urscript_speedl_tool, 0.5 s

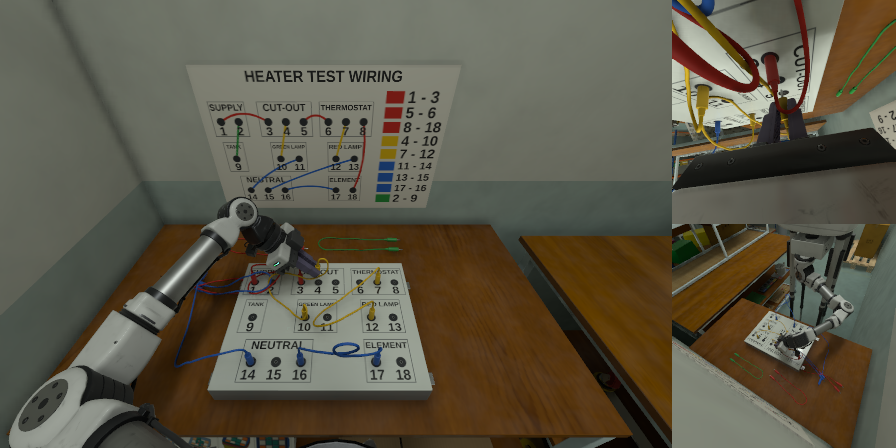R -53 514 457, 67 74 1, 0 -1 100, 12. Base. Head 0 39. Camera 614, 0 63 78, 100 0 0

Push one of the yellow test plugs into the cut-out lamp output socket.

speedl(in_tool([0.013, -0.002, 0.018, 0.02, -0.04, -0.02]), a=5)
rq_move(255)
set_base([0.000, 0.000, 0.000])
set_head([0.00, 0.00])
